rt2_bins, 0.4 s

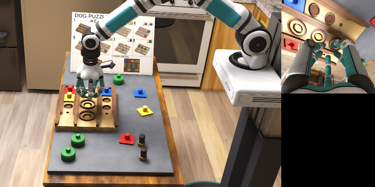R 689 -17 132, 1 -1 -100, 49 87 0, 34, tips 0 -25 146, 24 -7 146, 15 21 147, -15 20 146, -24 -8 146. Base. Camera 668 1355 1033, -12 -83 -54, -99 8 9

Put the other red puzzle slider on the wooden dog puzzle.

0 73 181 125 128 127 137 200 128 128 128 128 128 128 128 128 128 128 128 128 128 128 128 128 128 128
